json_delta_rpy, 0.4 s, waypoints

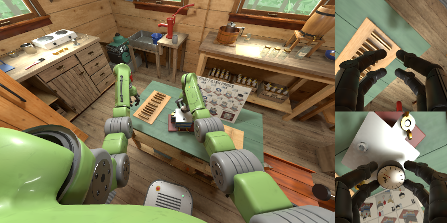R 643 28 169, 0 0 -100, 60 80 0, 41, tips 19 -29 147, 18 29 147, -18 29 146, -18 -29 147. L 563 382 220, 0 0 -100, -46 89 0, 14, tips 18 15 146, 18 -15 146, -18 -15 147, -18 15 147. Base. Camera 107 20 834, 58 14 -80, 24 -97 0

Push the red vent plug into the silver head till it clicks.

{"right": {"position": {"x": 0.6, "y": -0.1, "z": 0.4}, "rotation": {"roll": -0.1, "pitch": 0.1, "yaw": 33.0}, "thumb": {"thumb_x": 0.0, "thumb_y": -0.2, "thumb_z": 0.0}, "index": {"index_x": 0.0, "index_y": -0.6, "index_z": -0.7}, "middle": {"middle_x": 0.0, "middle_y": -0.6, "middle_z": 0.2}, "ring": {"ring_x": 0.0, "ring_y": 0.5, "ring_z": 0.0}}, "left": {"position": {"x": 0.4, "y": -0.3, "z": -0.1}, "rotation": {"roll": 0.0, "pitch": 0.1, "yaw": -0.2}, "thumb": {"thumb_x": 0.0, "thumb_y": -0.6, "thumb_z": 0.0}, "index": {"index_x": 0.0, "index_y": -0.7, "index_z": 0.5}, "middle": {"middle_x": 0.0, "middle_y": 0.2, "middle_z": -0.1}, "ring": {"ring_x": 0.0, "ring_y": -0.1, "ring_z": -0.7}}, "base": {"forward": -0.1, "left": 0.7, "turn_left": 0.0}}
